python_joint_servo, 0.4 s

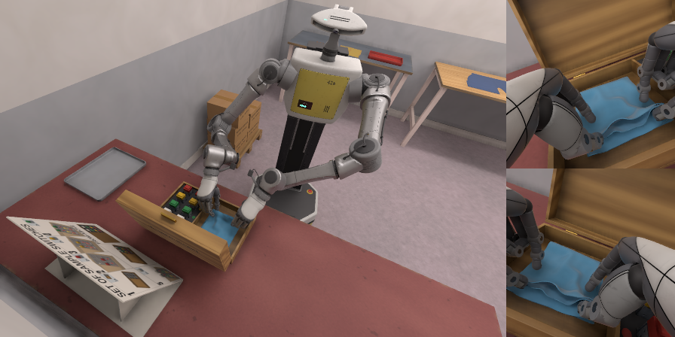R joints 16 37 -17 108 24 -62 49, 672 -313 40, 20 31 -93, 97 -20 14, 7, tips 16 34 134, 17 67 136, 7 47 80, -11 44 71. L joints 80 12 -102 75 24 -40 118, 691 -218 41, 6 -36 -93, -97 20 -14, 8, tips 16 -34 134, 17 -68 135, 7 -47 80, -11 -43 71. Torso joints 716. Base. Camera 1169 -109 847, -69 -10 -71, -23 97 10
right.servo_j([0.279, 0.641, -0.299, 1.881, 0.422, -1.082, 0.856])
right.gripper.move(0.007)
right.move_thumb(0.016, 0.034, 0.134)
right.move_index(0.017, 0.067, 0.136)
right.move_middle(0.007, 0.047, 0.080)
right.move_ring(-0.011, 0.044, 0.071)
left.servo_j([1.398, 0.211, -1.786, 1.315, 0.426, -0.703, 2.056])
left.gripper.move(0.008)
left.move_thumb(0.016, -0.034, 0.134)
left.move_index(0.017, -0.068, 0.135)
left.move_middle(0.007, -0.047, 0.080)
left.move_ring(-0.011, -0.043, 0.071)
torso.move(0.716)
base.move(0.000, 0.000, 0.000)

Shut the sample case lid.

right.servo_j([0.333, 0.704, -0.262, 2.002, 0.494, -1.230, 0.902])
right.move_thumb(0.016, 0.033, 0.134)
left.servo_j([1.503, 0.297, -1.762, 1.491, 0.506, -0.781, 2.057])
left.gripper.move(0.007)
left.move_index(0.016, -0.068, 0.135)
left.move_middle(0.007, -0.048, 0.081)
left.move_ring(-0.011, -0.044, 0.071)
